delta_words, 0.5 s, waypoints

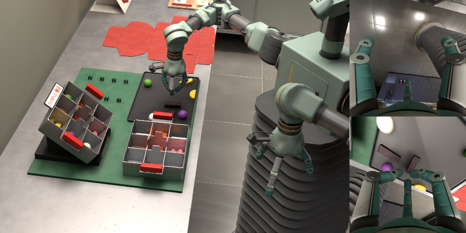R 44 1152 1741, 0 100 -1, 14 1 99, 17, tips 0 -20 143, 12 7 141, -13 8 141. L 321 948 1054, 0 100 0, -54 0 84, 142, tips 0 82 147, 71 -41 147, -71 -41 147. Base. Camera 1259, 3 59 81, 100 -4 0

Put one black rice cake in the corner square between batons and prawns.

R right 2 down 27 away 25 ccw 5 open 24t500491504i512507505m489507505 L right 0 tipaway 0 B500500500
